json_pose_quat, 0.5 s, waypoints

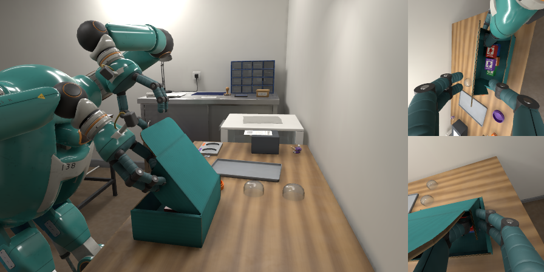R 533 -242 136, 71 11 -69, -3 -98 -18, 0, tips 0 -8 145, 12 6 146, -12 8 147. L 473 -125 248, 62 -6 -78, -78 -8 -62, 46, tips 0 32 146, 12 -31 147, -12 -31 147. Base. Camera 772 -741 363, -26 93 -24, 96 26 -2
{"right": {"position": [0.533, -0.242, 0.136], "rotation": [0.079, -0.919, 0.047, -0.384], "gripper": 0.000, "thumb": [0.000, -0.008, 0.145], "index": [0.012, 0.006, 0.146], "middle": [-0.012, 0.008, 0.147]}, "left": {"position": [0.473, -0.125, 0.248], "rotation": [0.202, -0.688, 0.645, -0.262], "gripper": 0.046, "thumb": [0.000, 0.032, 0.146], "index": [0.012, -0.031, 0.147], "middle": [-0.012, -0.031, 0.147]}, "base": [0.000, 0.000, 0.000]}

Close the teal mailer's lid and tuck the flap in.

{"right": {"position": [0.534, -0.241, 0.134], "rotation": [0.079, -0.920, 0.046, -0.381], "thumb": [0.000, 0.003, 0.139], "index": [0.012, -0.001, 0.144], "middle": [-0.012, -0.003, 0.141]}, "left": {"position": [0.487, -0.125, 0.228], "rotation": [0.194, -0.682, 0.657, -0.257], "gripper": 0.047, "index": [0.012, -0.032, 0.146]}}
